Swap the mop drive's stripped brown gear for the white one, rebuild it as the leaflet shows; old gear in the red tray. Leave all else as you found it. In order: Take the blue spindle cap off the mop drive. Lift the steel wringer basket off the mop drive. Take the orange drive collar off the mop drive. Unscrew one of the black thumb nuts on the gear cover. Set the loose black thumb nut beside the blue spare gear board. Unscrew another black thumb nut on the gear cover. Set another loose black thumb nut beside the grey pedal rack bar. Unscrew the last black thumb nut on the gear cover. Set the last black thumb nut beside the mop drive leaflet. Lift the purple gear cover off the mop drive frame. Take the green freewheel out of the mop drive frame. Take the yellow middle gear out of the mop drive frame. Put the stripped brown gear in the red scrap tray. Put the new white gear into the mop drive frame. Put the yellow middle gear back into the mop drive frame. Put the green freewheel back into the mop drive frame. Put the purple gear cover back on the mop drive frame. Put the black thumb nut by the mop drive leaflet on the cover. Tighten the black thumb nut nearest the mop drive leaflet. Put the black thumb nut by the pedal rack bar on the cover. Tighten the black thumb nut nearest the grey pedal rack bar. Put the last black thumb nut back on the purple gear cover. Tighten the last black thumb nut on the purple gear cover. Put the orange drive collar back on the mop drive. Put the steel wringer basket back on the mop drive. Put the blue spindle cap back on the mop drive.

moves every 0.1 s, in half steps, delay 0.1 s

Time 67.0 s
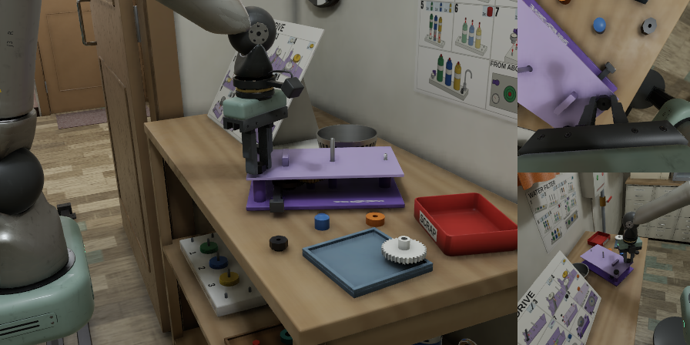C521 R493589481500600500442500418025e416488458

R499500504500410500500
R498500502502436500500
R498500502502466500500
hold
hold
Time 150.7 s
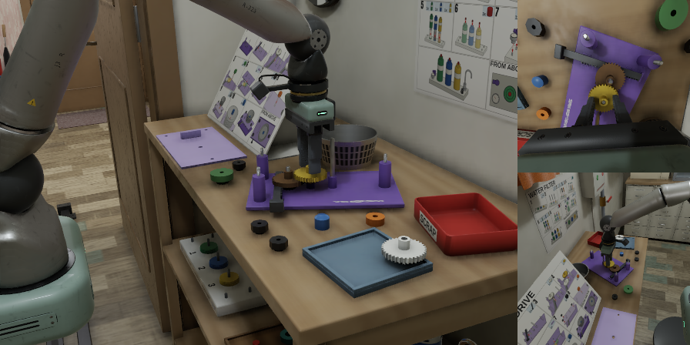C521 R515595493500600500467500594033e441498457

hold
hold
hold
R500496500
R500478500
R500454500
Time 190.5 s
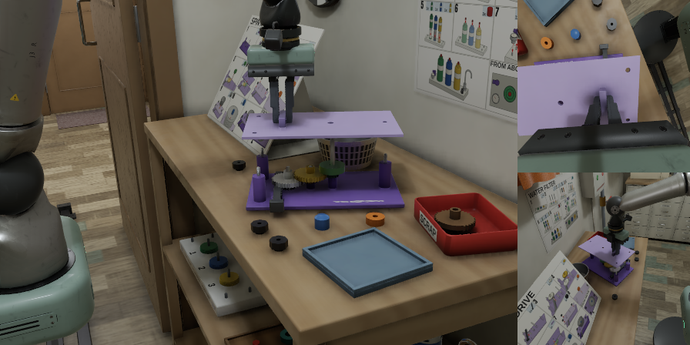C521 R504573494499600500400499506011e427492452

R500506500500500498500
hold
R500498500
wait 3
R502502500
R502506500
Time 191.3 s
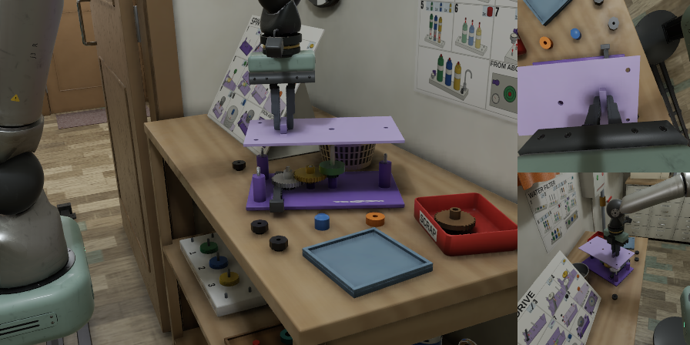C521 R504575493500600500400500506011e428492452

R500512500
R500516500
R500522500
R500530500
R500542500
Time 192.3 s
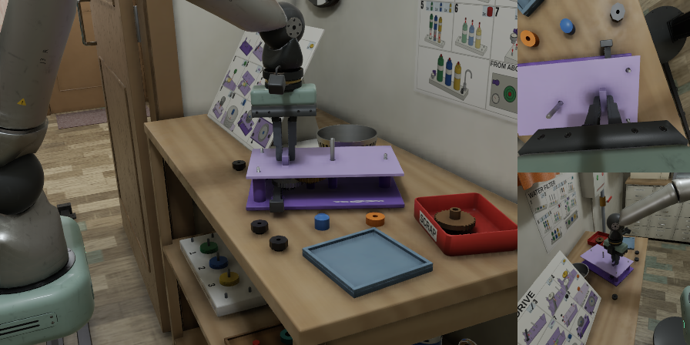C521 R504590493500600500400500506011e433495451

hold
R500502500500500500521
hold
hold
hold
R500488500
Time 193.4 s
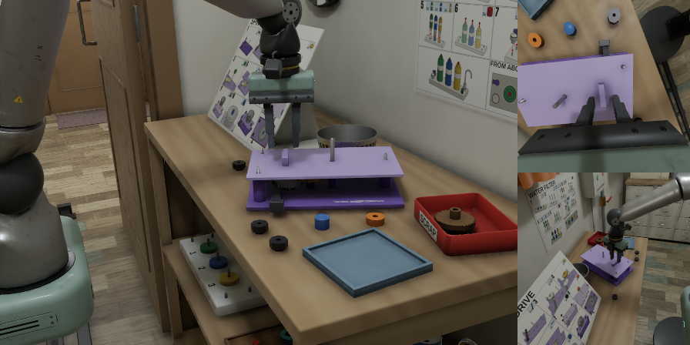C521 R504582495500600500400500508032e430493452

R453506574500522500500
R450518579500524500500e498498523
R448526579500526502500
R448530579500526502500
R453536574500524500500
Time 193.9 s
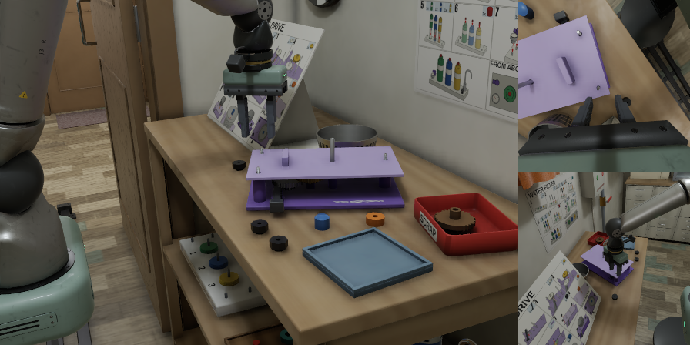C521 R491585514500600500404500529040e428492459

R457548563500520500500
R470554546502514500500
R484548523502508500500
R493532507
R498514502
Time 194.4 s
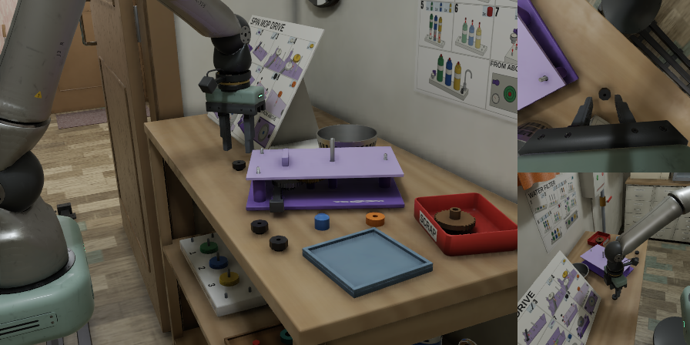C521 R481597529500600500410500544040e433494466

hold
hold
hold
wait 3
R502518500
R502534500
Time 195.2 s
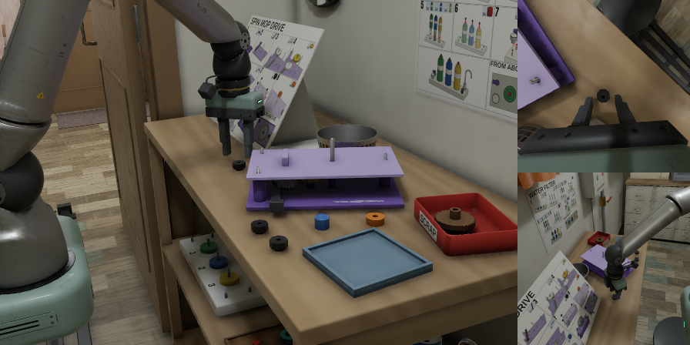C521 R481599529500600501410500544040e434494466

R500532500
R498520500
R500512500
R500504500500500500460
hold
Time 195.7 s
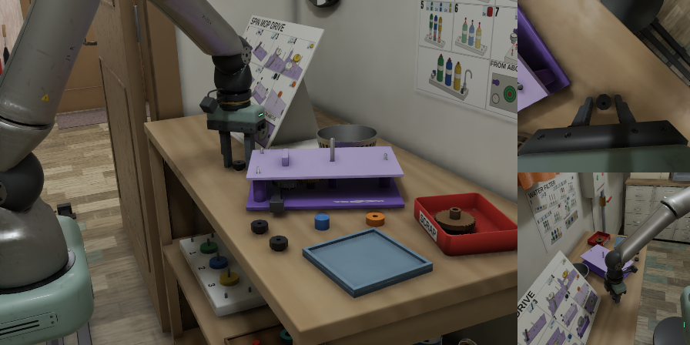C521 R481605529500600500410500544040e437496467

hold
hold
R500496500
R502478498500496500500
R504458497500490500500
R506446491500470500500
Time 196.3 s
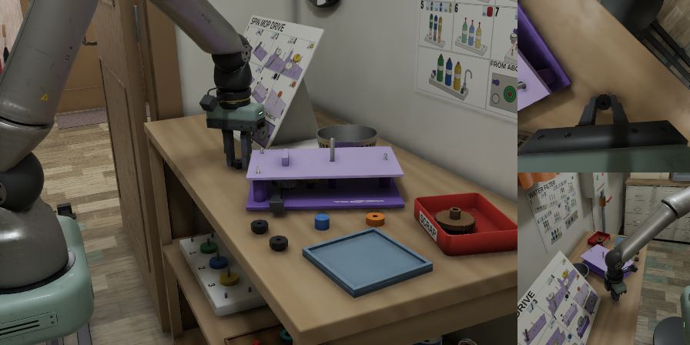C521 R481603529500600500410500543025e436496467

R509444484500448500500e485492472
R512454475500428500500
R515464473500412500500
R517472472498406500500
R517478470498404500500
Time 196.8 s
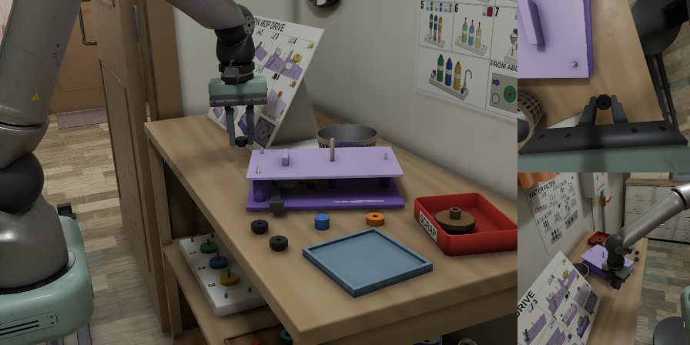C521 R484590524500600501401500489025e432493460

R517480470500404500500e513508459
R517478472500404500500
R517478470500404500500
R517480470500404500500
R517480470500406500500
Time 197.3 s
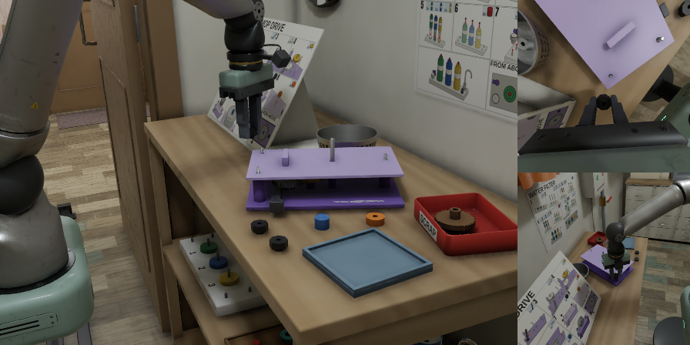C521 R489584516500600500449500414025e435496449

R517482472500408500500
R515490473500412500500e529530450
R514502477500422500500
R509514484500446500500
R504524491500472500500
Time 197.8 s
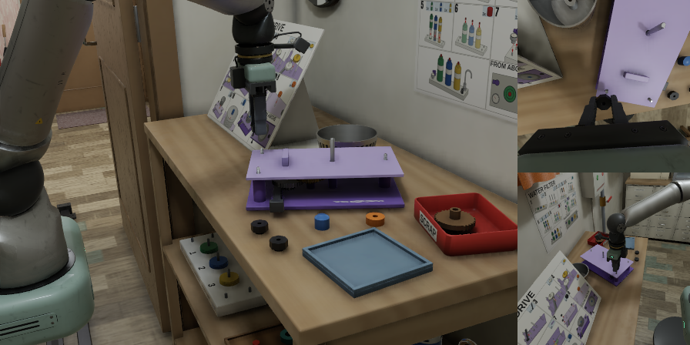C521 R493581508500600500530500405025e442502436

R502518498500488500500
hold
hold
hold
hold
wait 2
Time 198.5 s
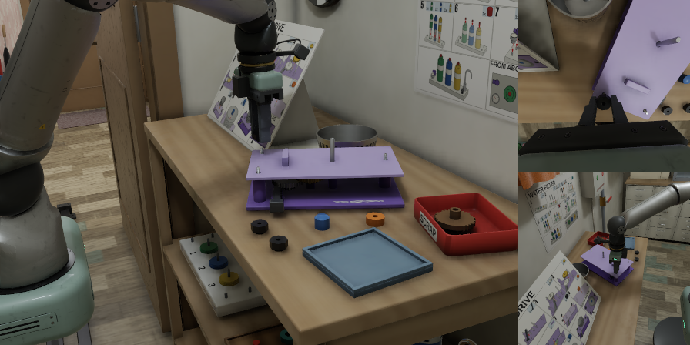C521 R494584507500600500542500409025e444504434

R502502500
R502506500
R502510500
R500514500
R500516500
R500516500
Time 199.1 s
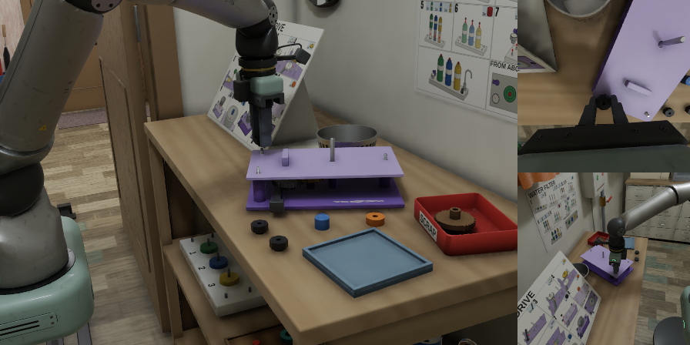C521 R494586507500600500542500409025e445505434

R500514500
R502514500500504500500
R502510500500530500500
R502502500500562500500
R502504500500590500500
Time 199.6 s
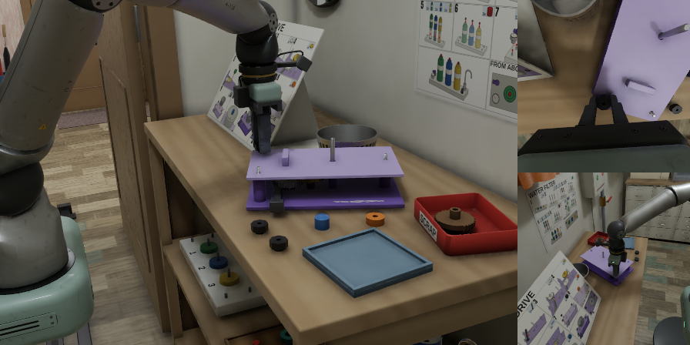C521 R494589507500600500528500404025e445505435

R502504500500608500500
R502504500500616500500
R502504500500620500500
R502504500500618500500e474480537
R502504500500618500500
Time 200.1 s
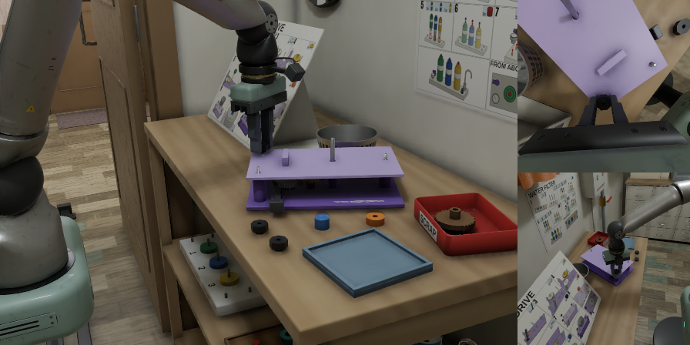C521 R494589507500600500431500427025e436497446

R502504500500618500500
R502504500500620500500
R502504500500620500500
R502504500500618500500
R502504500500618500500e491496518
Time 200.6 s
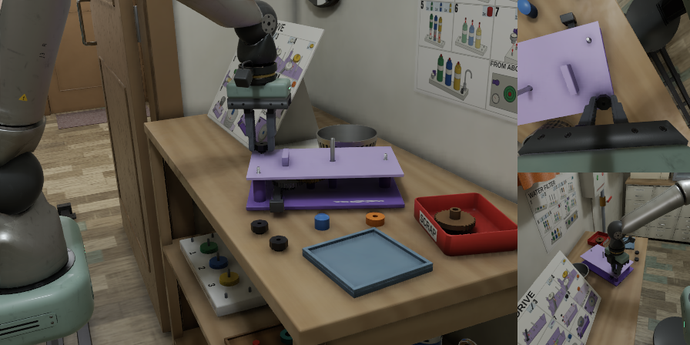C521 R494589507500600500405500530025e430493456

R502504500500618500500
R502504500500618500500
R502504500500620500500
R502504500500620500500
R502504500500618500500
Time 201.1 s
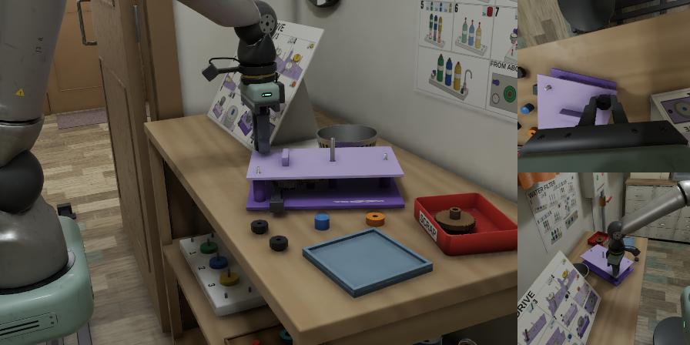C521 R494589507500600500486500599025e426491461

R502504500500618500500
R502504500500618500500
R502504500500618500500e497498507
R502504500500618500500
R502504500500620500500
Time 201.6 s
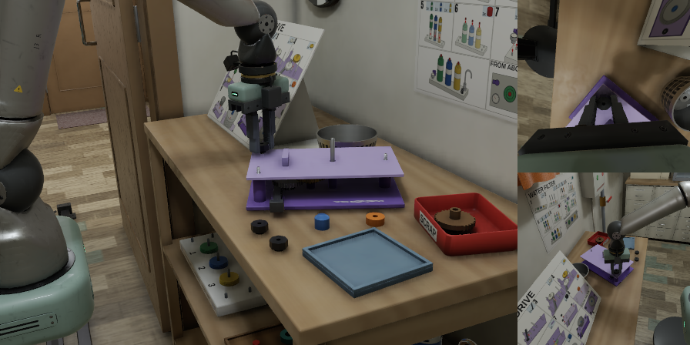C521 R494589507500600500588500548025e424490466

R502504500500616500500
R502504500500600500500
R502504500500578500500
R502504500500544500500
R502502500500516500500
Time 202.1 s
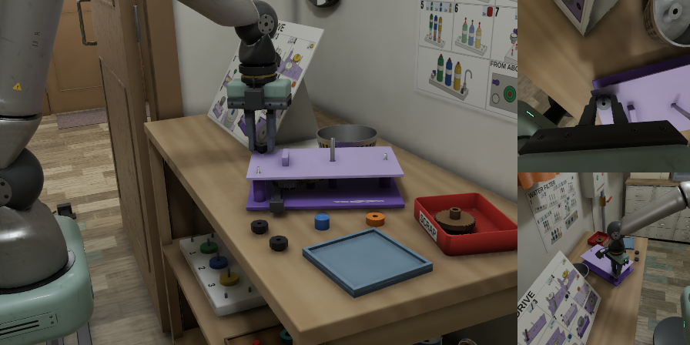C521 R494589507500600500596500472025e423490468

hold
hold
R502502500500500500511
hold
hold
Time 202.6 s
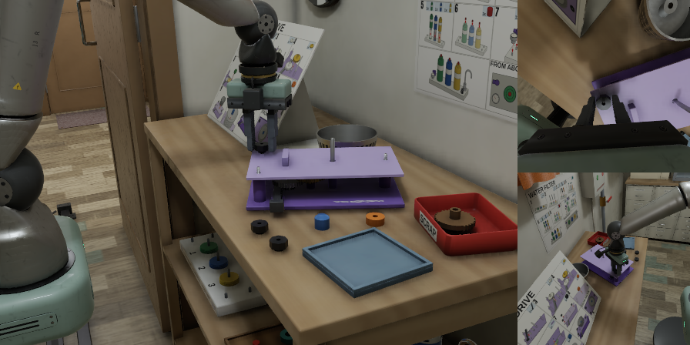C521 R494589507500600500595500469036e423490468

R500500500
R500500500500496500500
R500500500500468500500
R500500500500436500500
R500500500502410500500
R500500500502392500500e505502485
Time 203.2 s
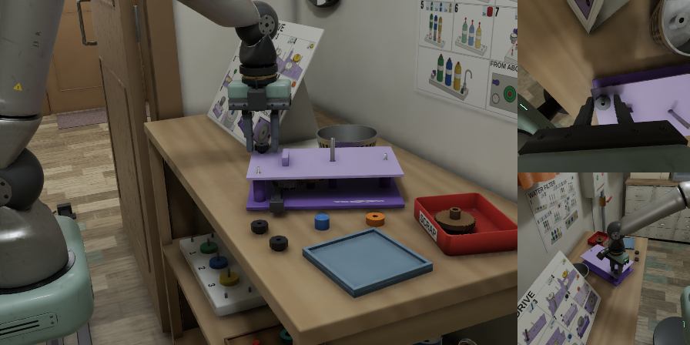C521 R494589507500600500600500502036e424490467

R500500500500384500500
R500500500500382500500
R500498502500382500500
R500500500500384500500
R500500500500384500500e509502482
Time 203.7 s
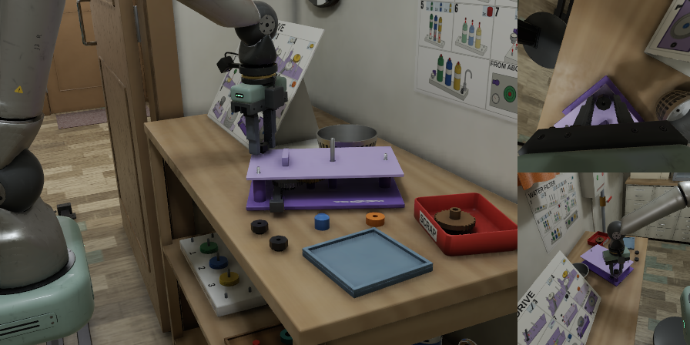C521 R494589507500600500553500585036e425491464

R500500500500382500500
R500500500500384500500
R500500500500384500500
R500500500500384500500
R500500500500382500500e514506475
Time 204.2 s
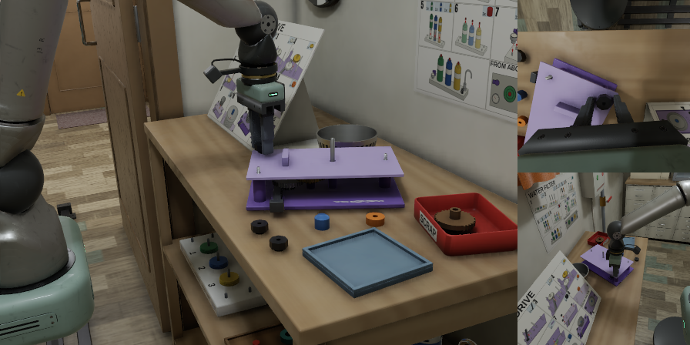C521 R494589507500600500438500578036e428492459

R500500500500382500500
R500500498500384500500
R500500500500384500500
R500500500500384500500e521512470
R500500500500384500500
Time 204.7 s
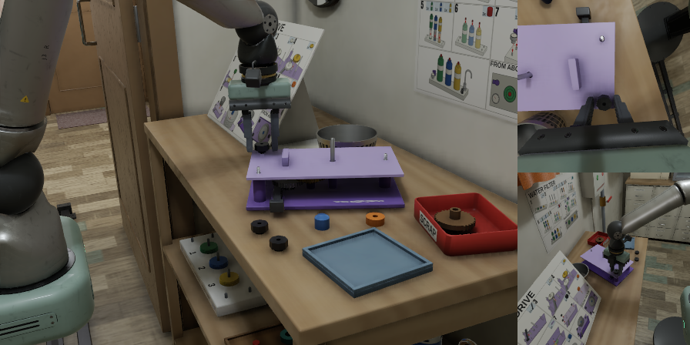C521 R494589507500600500402500478036e432494452

R500500500500384500500
R500500500500382500500
R500500500500384500500e532524455
R500500500500384500500
R500500500500386500500
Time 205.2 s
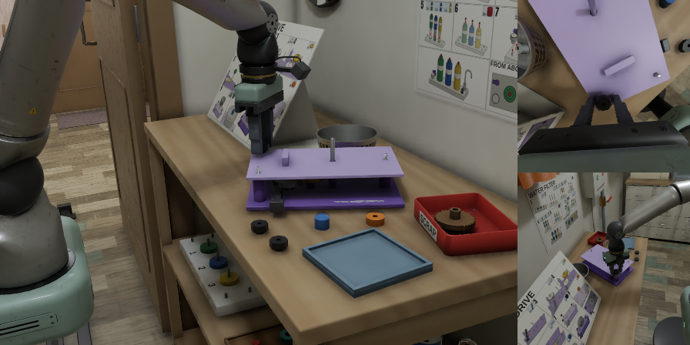C521 R494589507500600500466500406036e438498443

R500500500500400500500
R500500500500422500500
R500500500500456500500
hold
hold
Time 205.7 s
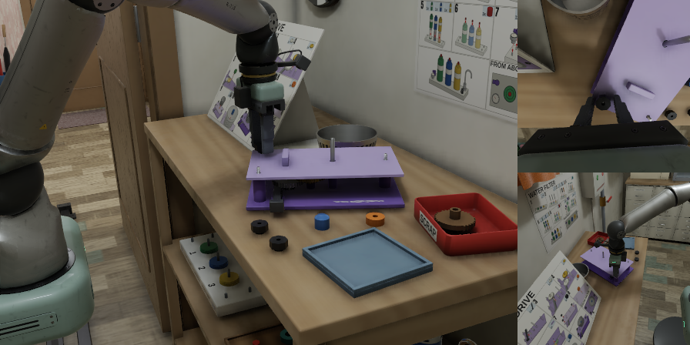C521 R494589507500600500546499411036e446505435

hold
R500500500500500500464
hold
hold
hold
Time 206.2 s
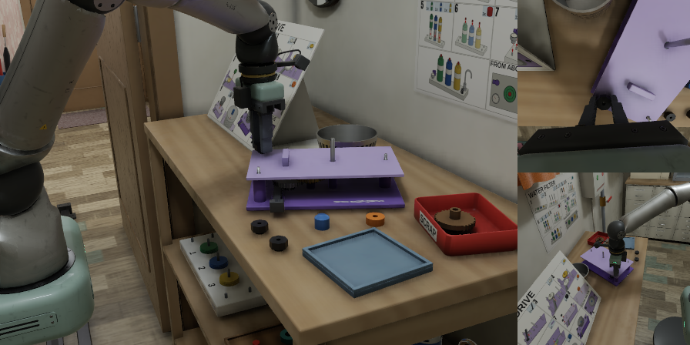C521 R494589507500600500546500411025e446505435

R500500500500518500500
R500500500500548500500
R500500500500578500500
R500500500500602500500
R500500500500614500500
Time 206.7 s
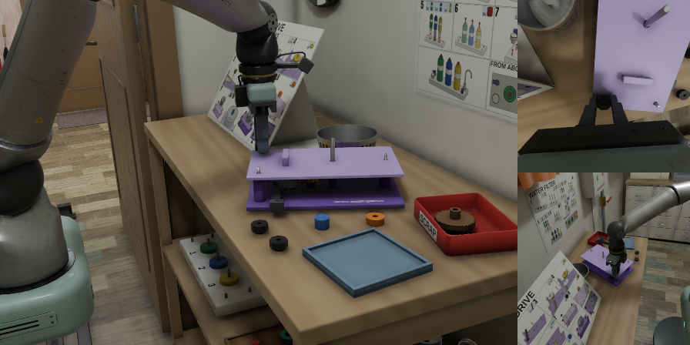C521 R494589507500600500492500400025e440500441

R500500500500616500500e470476538
R500500500500616500500
R500500500500616500500
R500500500500616500500
R500500502500616500500
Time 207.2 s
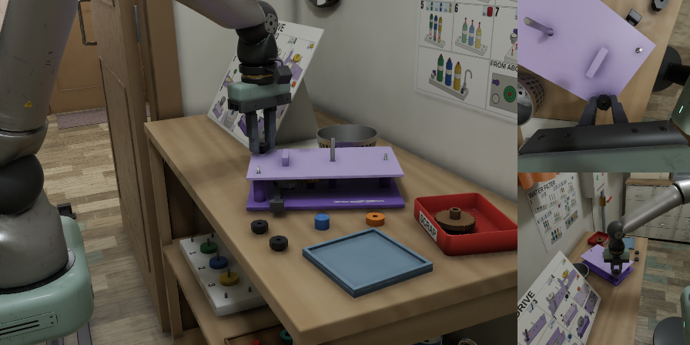C521 R494589507500600500407500464025e432494452

R502500502500616500500
R502500502500616500500
R502500502500618500500e487494519
R502500502500618500500
R502500502500616500500
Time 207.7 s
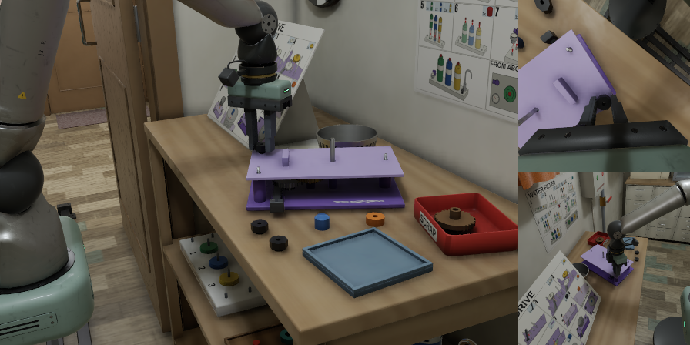C521 R494589507500600500420500559025e429492458

R502500502500616500500
R502500502500616500500
R502500502500616500500
R502500500500618500500
R502500500500616500500e497500507
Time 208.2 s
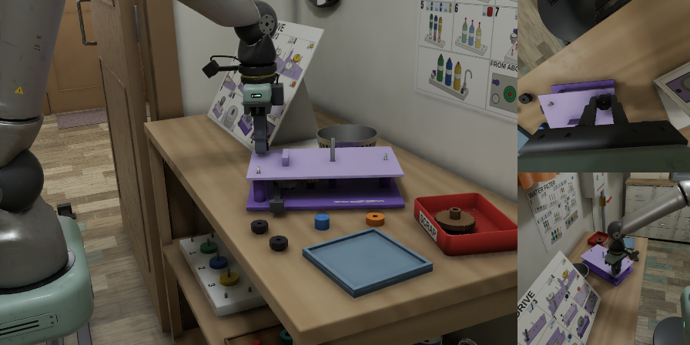C521 R494589507500600500518500598025e425491463

R502500500500616500500
R502500500500616500500
R502500500500616500500
R502500500500616500500
R502500500500608500500
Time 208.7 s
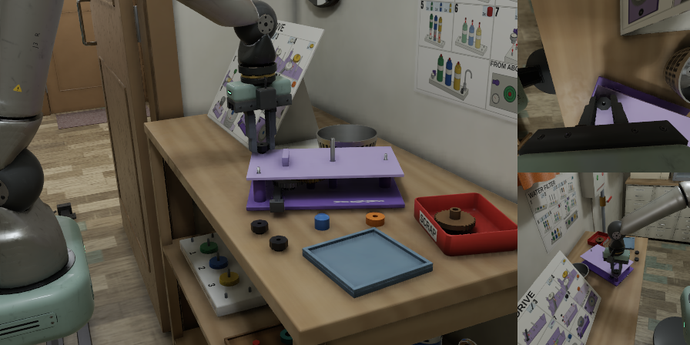C521 R494589507500600500596500527025e424490466

R502500500500592500500
R502500500500562500500
R502500500500528500500
hold
hold
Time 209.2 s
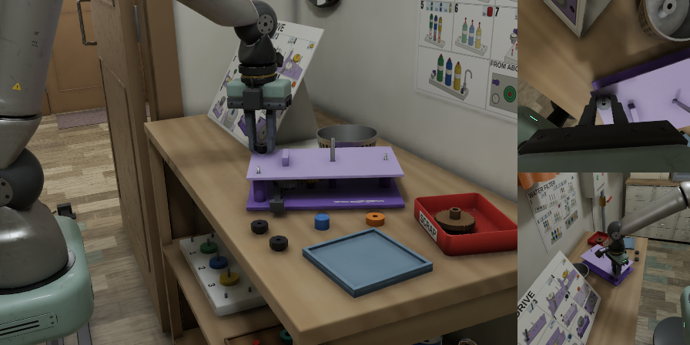C521 R494589507500600500595500468025e423490468

R502500500500498500511
hold
hold
hold
R500502498500494500500
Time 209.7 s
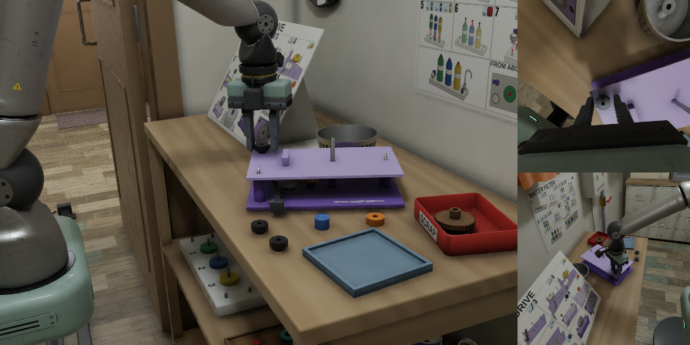C521 R494589507500600500595500469036e423490468

R500502498500468500500
R500500500500436500500
R498500502500410500500
R498500500500392500500e509502484
R500500500500384500500
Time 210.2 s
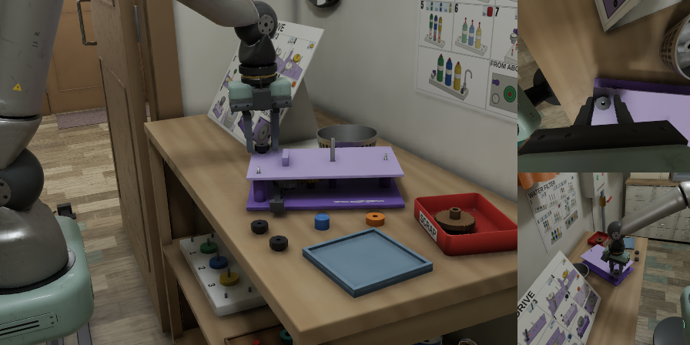C521 R494589507500600500594500534036e424490466

R502500500500384500500
R500500502500384500500
R500500498500382500500
R500500500500382500500
R500500500500384500500
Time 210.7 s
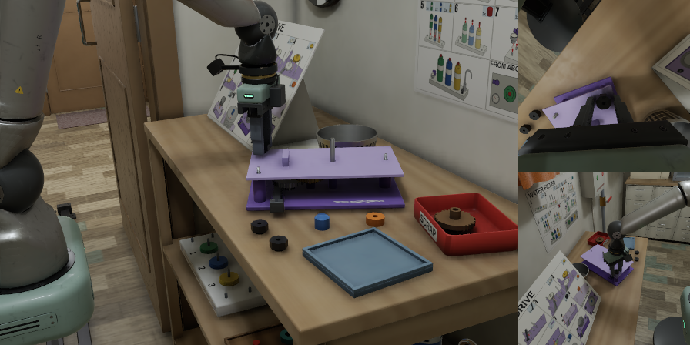C521 R494589507500600500522500598036e425491463

R500500500500384500500e511504482
R500500500500384500500
R500500500500384500500
R500500500500382500500
R500500500500382498500e514506475
